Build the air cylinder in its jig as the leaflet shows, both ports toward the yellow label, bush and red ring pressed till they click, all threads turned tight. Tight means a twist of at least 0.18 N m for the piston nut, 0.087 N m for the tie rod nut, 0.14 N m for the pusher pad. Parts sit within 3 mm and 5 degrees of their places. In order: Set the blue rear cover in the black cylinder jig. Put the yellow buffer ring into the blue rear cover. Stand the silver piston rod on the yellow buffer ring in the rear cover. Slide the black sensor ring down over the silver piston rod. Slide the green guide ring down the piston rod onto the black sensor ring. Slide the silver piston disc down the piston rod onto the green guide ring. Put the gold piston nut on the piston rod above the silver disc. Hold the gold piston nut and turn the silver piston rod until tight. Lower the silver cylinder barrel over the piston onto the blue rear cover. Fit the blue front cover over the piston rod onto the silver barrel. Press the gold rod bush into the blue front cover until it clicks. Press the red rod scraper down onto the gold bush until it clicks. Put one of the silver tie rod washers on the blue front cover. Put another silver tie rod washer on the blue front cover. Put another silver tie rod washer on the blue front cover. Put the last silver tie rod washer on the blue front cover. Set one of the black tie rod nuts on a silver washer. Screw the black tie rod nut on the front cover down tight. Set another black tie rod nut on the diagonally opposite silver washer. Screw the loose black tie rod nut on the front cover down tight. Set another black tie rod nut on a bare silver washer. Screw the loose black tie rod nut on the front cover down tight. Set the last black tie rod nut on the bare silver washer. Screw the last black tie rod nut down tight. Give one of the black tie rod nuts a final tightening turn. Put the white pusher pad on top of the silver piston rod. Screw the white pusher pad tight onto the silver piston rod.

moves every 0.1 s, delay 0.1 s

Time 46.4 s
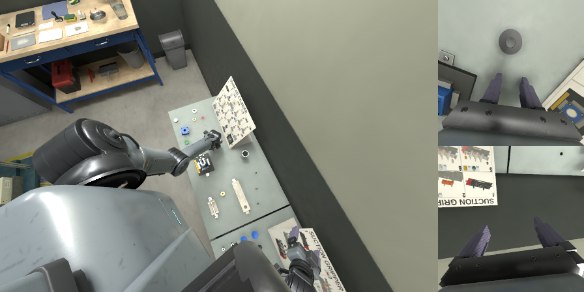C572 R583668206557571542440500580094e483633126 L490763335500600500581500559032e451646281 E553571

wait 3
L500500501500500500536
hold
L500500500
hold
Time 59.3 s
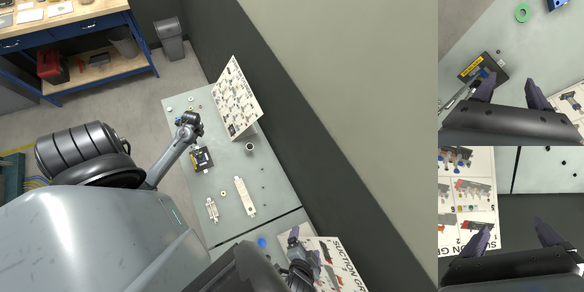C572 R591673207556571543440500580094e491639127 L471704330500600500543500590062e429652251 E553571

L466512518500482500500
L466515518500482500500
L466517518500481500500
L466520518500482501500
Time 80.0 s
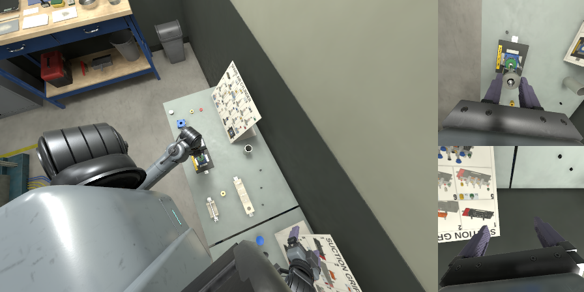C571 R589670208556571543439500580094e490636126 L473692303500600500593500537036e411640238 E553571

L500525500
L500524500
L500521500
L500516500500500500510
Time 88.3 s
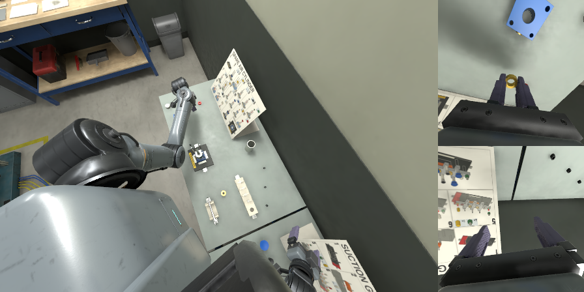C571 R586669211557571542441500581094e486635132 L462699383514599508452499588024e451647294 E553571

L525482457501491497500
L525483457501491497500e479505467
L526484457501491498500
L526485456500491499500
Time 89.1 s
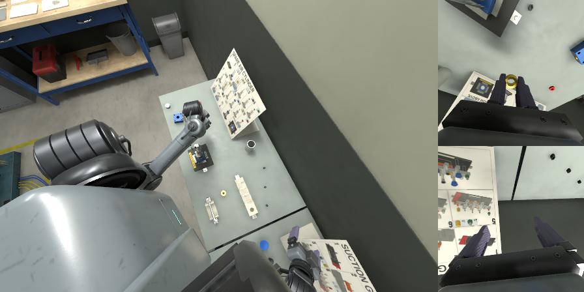C571 R586669211557571542441500581094e486635132 L484685345515597516430499571024e427649270 E553571

L526492454499491499500
L527493453499491500500
L526495453500491500500e482484555
L525497454500491499500e498486554
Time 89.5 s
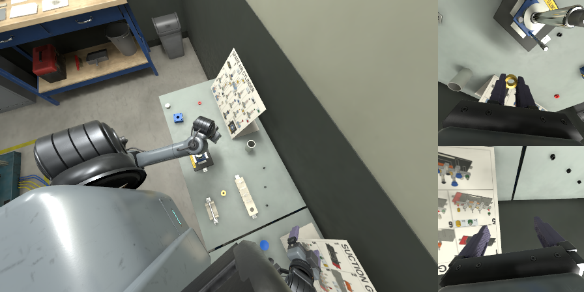C571 R586669211557571542441500581094e486635132 L495682324513597518421499561024e410644285 E553571

L525501454499491499500e513490546
L525506454498491500500
L523512455495491502500
L521518457491491504500
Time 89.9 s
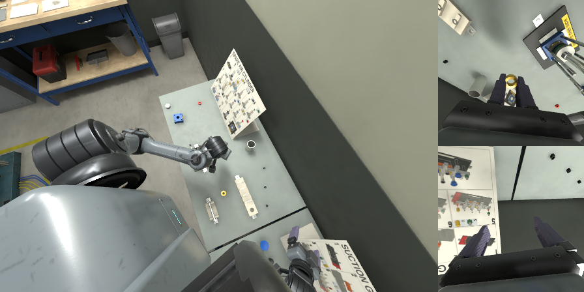C571 R586669211557571542441500581094e486635132 L505683304511598519413500549024e414639306 E553571

L517525463487493506500
L513531471487495506500
L507530482491497504500
L503525493496499502500
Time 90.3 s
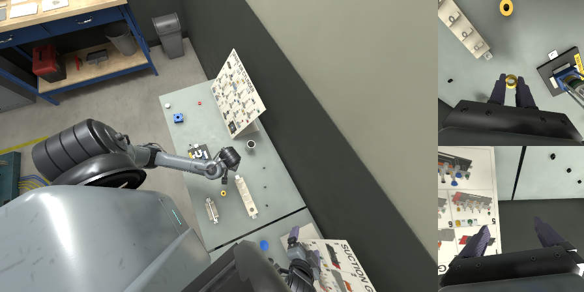C571 R586669211557571542441500581094e486635132 L512695289501600502409500541024e426647293 E553571

L501514500
L500504500
hold
hold
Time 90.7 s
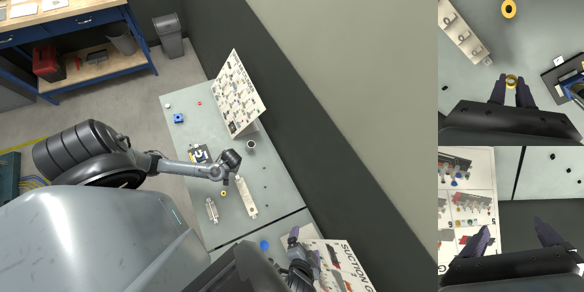C571 R586669211557571542441500581094e486635132 L512700289500600500409500540024e427649285 E553571

hold
R500496500e500497500 L500496500e500496502
R500491500e500491500 L500491500e501491501
R500485500e500484500 L500485501e500484500
R500480500e501480500 L500480500e500480500
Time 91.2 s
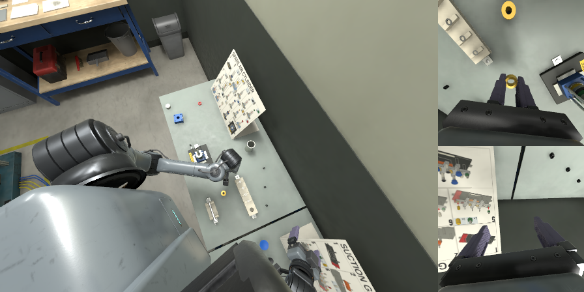C571 R586673206556571543440500580094e487639125 L511704282500600500408500539024e426653278 E553571

R500475500e502479499 L500475500e500478503
R500474500e503479499 L500474500e500478505
R500477500e501480499 L500477501e500479502
R500480500e500480500 L500480500e500480500
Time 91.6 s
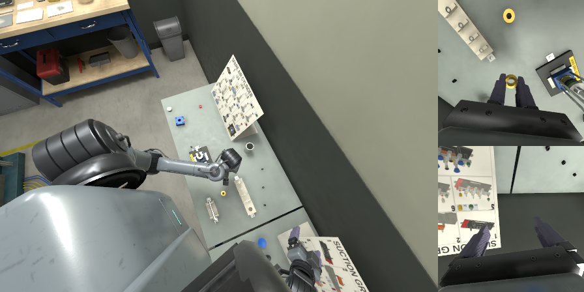C571 R584669212556571543440500580094e485637131 L509700289500600500408500540024e424650287 E553571

R500480500e500480500 L500480499e500480500
R500480500e500480500 L501480500e500480500
R501480500e500480500 L501480500e500480500
R500480500e500480500 L500480500e500480500
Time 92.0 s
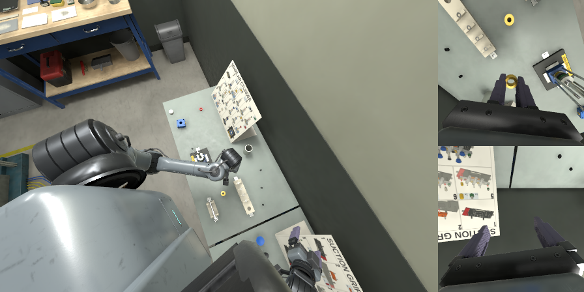C571 R589667208556571543439500580094e490634126 L513698284500600500408500539024e428648281 E553571

R500480500e500480500 L500480500e500480500
R500482500e499480500 L500481500e500480499
R500480500e500480500 L500480500e500480500
R500480500e500480500 L500480500e500480500
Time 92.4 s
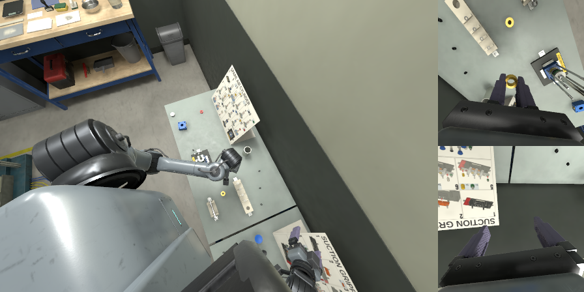C571 R589670208556571543440500580094e490638126 L514701284500600500408500539024e429651282 E553571

R500480500e500480500 L500480500e500480500
R500483500e499480501 L500483500e500480497
R500488500e497481502 L500488500e500482494
R500495500 L500494500e500490495
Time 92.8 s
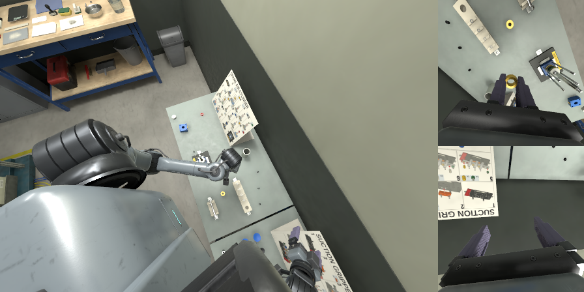C571 R587668209556571543440500580094e488634127 L512698285500600500408500539024e427648282 E553571

hold
hold
L500499500
hold
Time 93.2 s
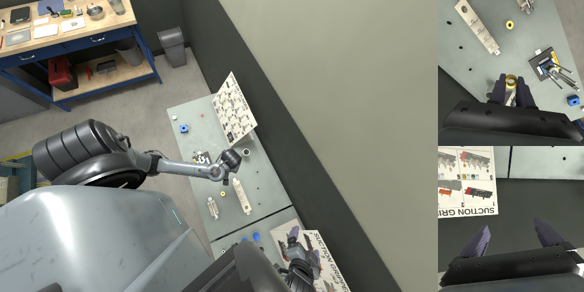C571 R587671206557571542440500580094e487636126 L512701283500600500408500540024e427650280 E553571

hold
B500499504
B502498513
B505496525
B507495537
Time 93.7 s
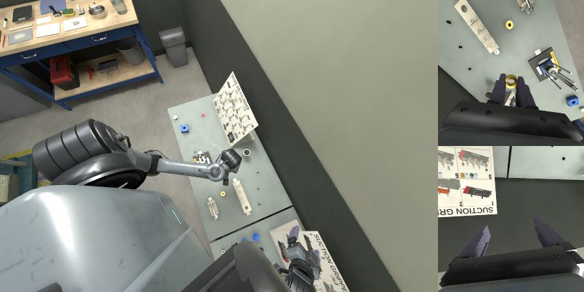C571 R587671207556571543440500580094e488636126 L512701284500600500408500539024e427650279 E553571

B509494547
B510493555
B512492562
B513491568
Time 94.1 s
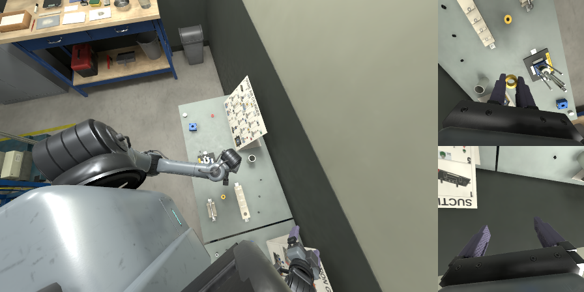C571 R586669212556571543439500579094e487634130 L510699287500600500408500539024e425648282 E553571

B514490573
B514490576
B514490577
B514491576
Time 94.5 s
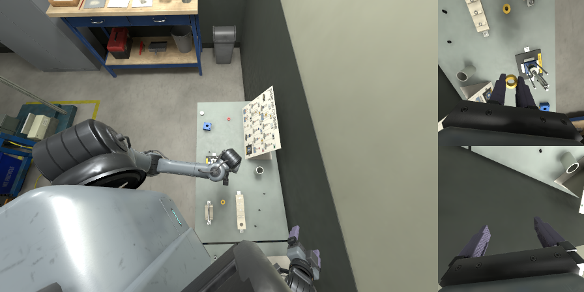C572 R587673208556571543439500579094e489638126 L511703283500600500407500538024e426652277 E553571

B514491574
B514491570
B512491564
B510493557
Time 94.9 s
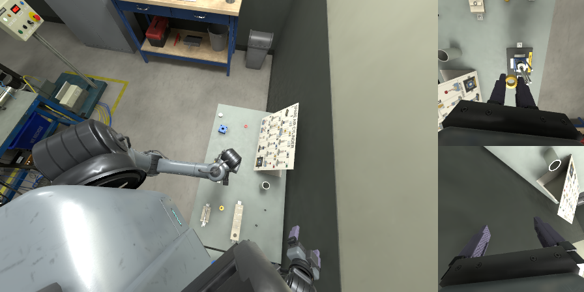C571 R590669211556571544438500579094e492634129 L514699286500600500407500538024e429648280 E553571

B509494548
B508495539
B505496528
B503497517
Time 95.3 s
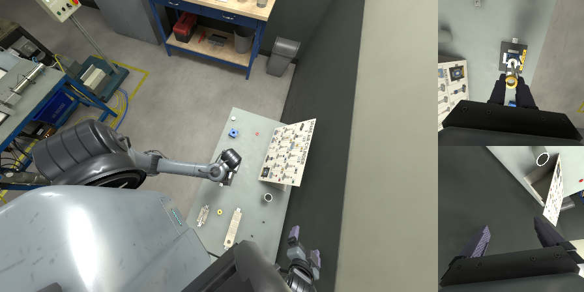C571 R589671209556571543439500579094e490636127 L512701284500600500407500538024e427650279 E553571

hold
hold
hold
hold
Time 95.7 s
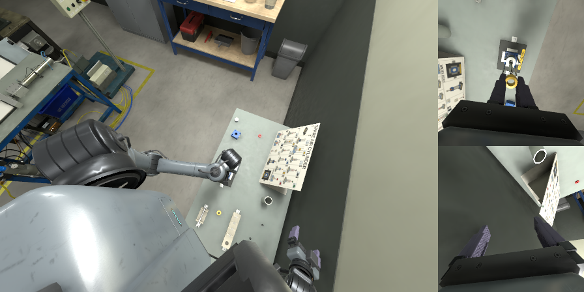C572 R583669209556571543440500580094e483634128 L508699285500600500408500539024e423648281 E553571

hold
E497499
E479496
E449490
E417484
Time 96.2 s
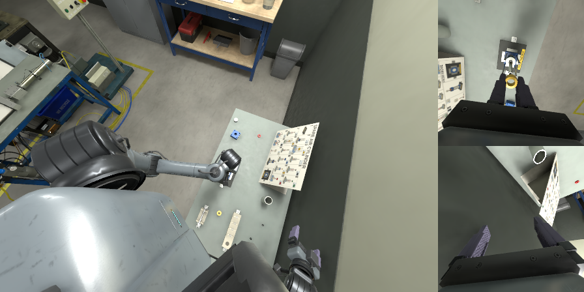C572 R583669210556571543439500579094e484634128 L507699285500600500408500538024e422648280 E552571

E394480
E388479
E401481
E431487
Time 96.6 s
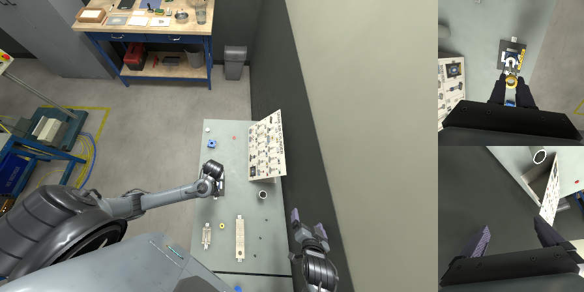C567 R590672238538571560416500554094e525637127 L493702283500600500400500505024e415651249 E529567

hold
hold
hold
hold
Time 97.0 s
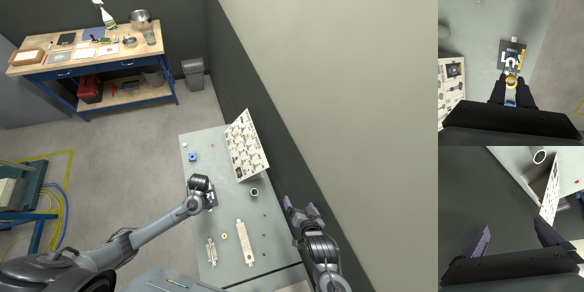C564 R586671266519571568404500527094e556637141 L480701281500600500403500476024e415650226 E515564

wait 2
R499500500500500500460 L500501500
R493500501501497500460 L500504500
R484502502502493499460 L501506500
R473509503503489499460 L501505500
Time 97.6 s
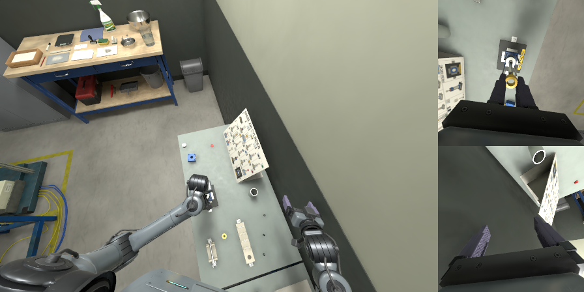C564 R584671267517570569403500524091e556636141 L479702281500600500403500475024e415650225 E515564

R463517504504485500460
R458522504504483500469
R457524504505482500500
R456525504505482500500
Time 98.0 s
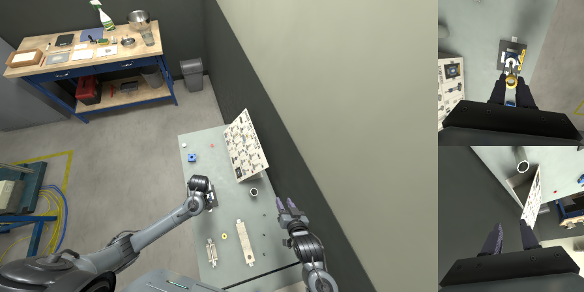C564 R569678268503566575400500504030e555635139 L479704281500600500403500475024e416651224 E515564

R456526504505482500500
R456526504505482501500
R456527503504482502500
R456528502504482502500
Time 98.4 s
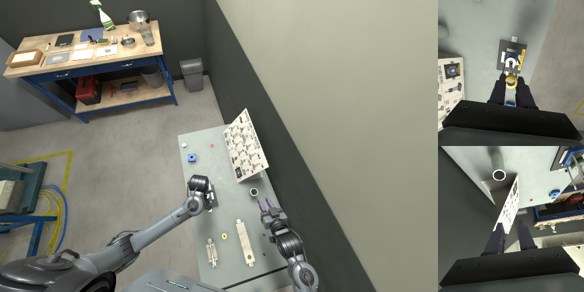C564 R550689270481560578403500476030e557636141 L479704281500600500403500475024e416651224 E515564

R457528503504482502500
R457528503504483502500
R457529502504483503500e503513525
R456530501504482503500
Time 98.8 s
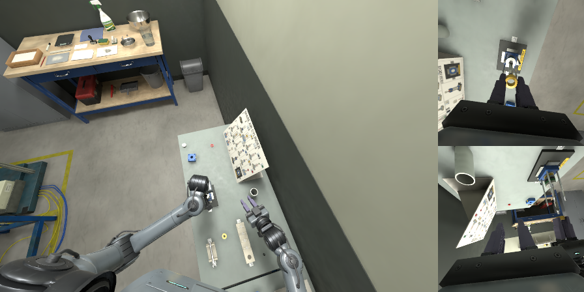C564 R530702272459555573413500451030e560641149 L479704281500600500403500475024e416651224 E515564

R456530502504482503500
R457531502503482503500
R457532501503482503500
R458532501502483503500
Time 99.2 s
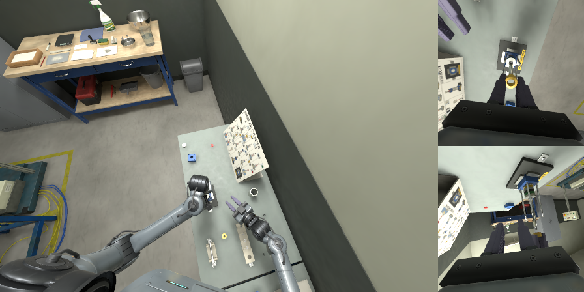C564 R511716272438548562429500430030e562647163 L479704281500600500403500475024e416651224 E515564

R462532500502484503500
R472527500502488503500
R484521500500492502500
R493511499
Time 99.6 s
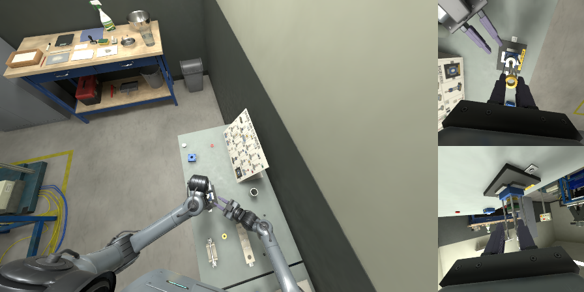C564 R495729273423542548447501415030e561651183 L479704281500600500403500475024e416651224 E515564

R498503500
hold
hold
hold
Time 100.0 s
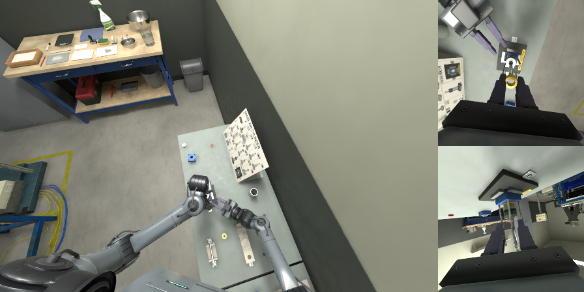C564 R493732273422542546450500414030e560652188 L479704281500600500403500475024e416651224 E515564

hold
L500509500500499500500
L501519501
L502526500
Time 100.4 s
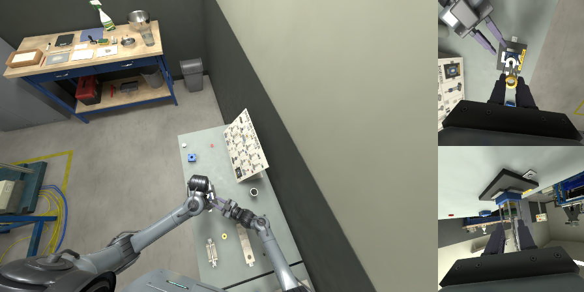C564 R493732273422542546450500414030e560652187 L479705281500600500403500474024e417651223 E515564

L501529500
L499531500
L499531500
L500527500
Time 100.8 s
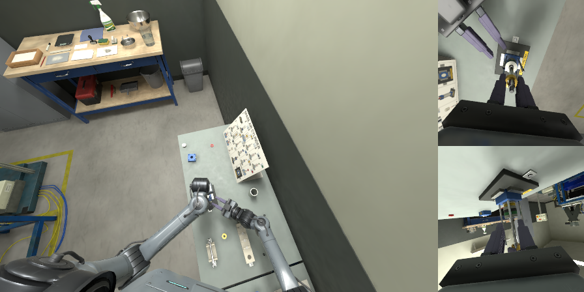C564 R493732273422542546449500414030e560652187 L480718281500600500403500474024e428652214 E515564

L500521500501500501510
R500500500 L500512500
L500504500500500500500
hold
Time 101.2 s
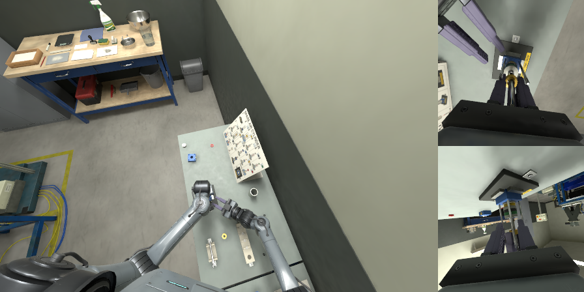C564 R493732273422542546449500414030e560652187 L479727281499600500403499474024e435651210 E515564

hold
hold
L500499500
L500494500
L500488500500500500486
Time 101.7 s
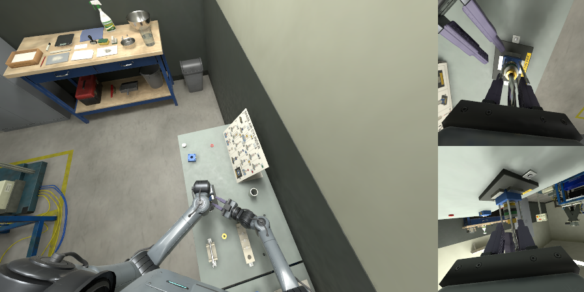C564 R493732273422542546449500414030e560652187 L480727281500600500403500474034e435651210 E515564

L499482500
L499478500
L500480501
L501485501500503500500
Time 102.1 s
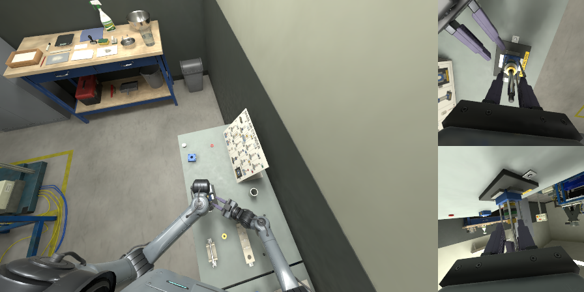C564 R493732273422542546450500414030e560652187 L479720281500600500403500474034e429652213 E515564

L500492500500521500500
L500498499499541500500
L500500499499550500500
L500500500500551500500
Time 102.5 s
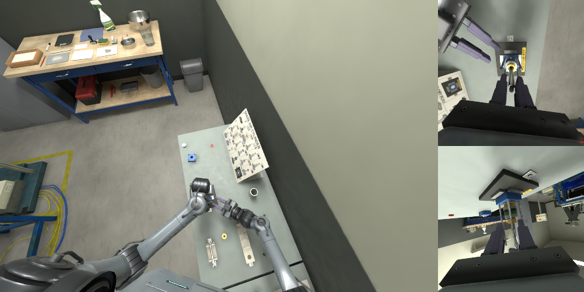C564 R493732273422542546449500414030e560652187 L480716281499600500400499506020e424651215 E515564

L499500500500550500500
L500500500500551500500
L500500500500551499500
L500500500500550499500
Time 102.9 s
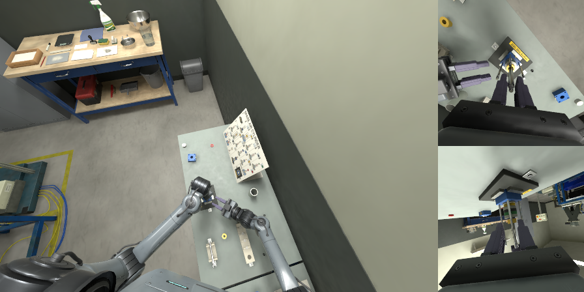C564 R493732273422542546450500414030e560652187 L480716281499600500433499575020e422651213 E515564

L501500500500550500500
L500500500500551500500
L499500500500551500500
L500501500500550500500
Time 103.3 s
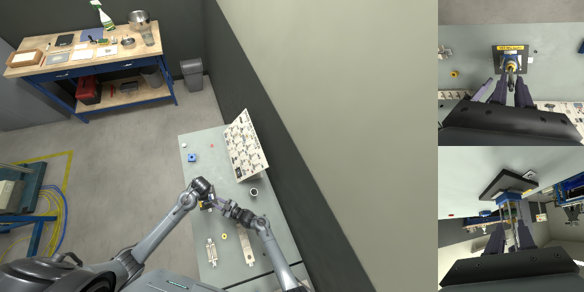C564 R493732273422542546449500414030e560652187 L480716281500600500505500600020e422651211 E515564

L501501500500550500500
L501500500500551500500
L500499500500551500500
L500499501500550500500
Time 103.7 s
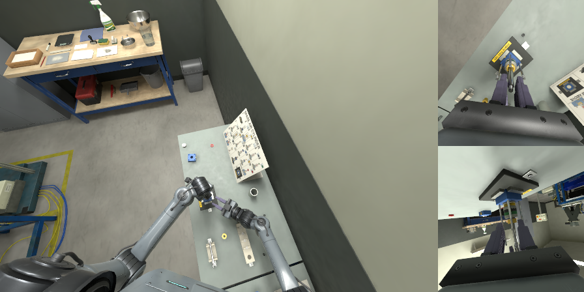C564 R493732273422542546449500414030e560652187 L480716281500600501574500567020e423651212 E515564

L500500501499550500500
L500501500499551500500
L500500499500551500500e505501504
L500499500500550500500
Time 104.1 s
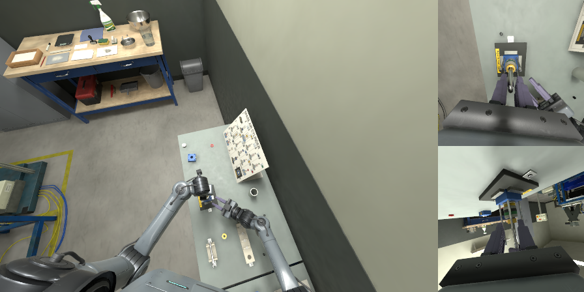C564 R493732273422542546449500414030e560652187 L480716281500600500600500495020e426652215 E515564

L500500500500550500500
L501500500500551500500
L499500500499551500500e507500509
L500501500499547500500
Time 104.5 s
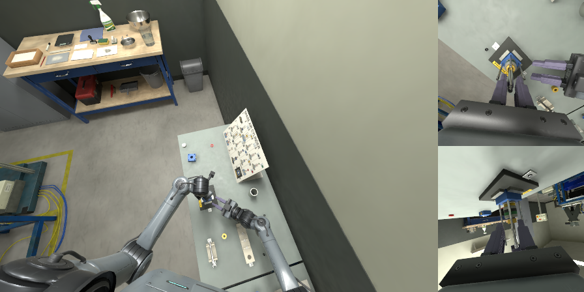C564 R493732273422542546449500414030e560652187 L480715281500600501568500426020e428652219 E515564

L500501500500529500500e503500504
hold
hold
L501500500500499500480
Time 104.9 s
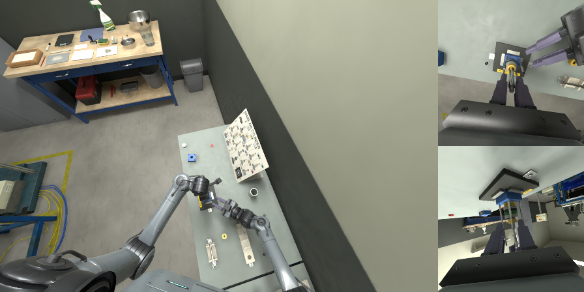C564 R493732273422542546449500414030e560652187 L479716281500600500528500404020e429652221 E515564

hold
hold
hold
hold
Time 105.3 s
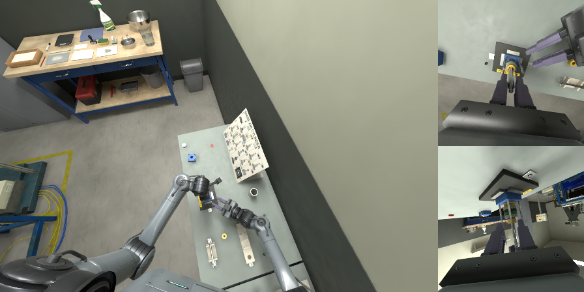C564 R493732273422542546449500414030e560652187 L480716281500600500529500404012e429652221 E515564

hold
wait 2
R494501503
R488501507501500500500
R483500511
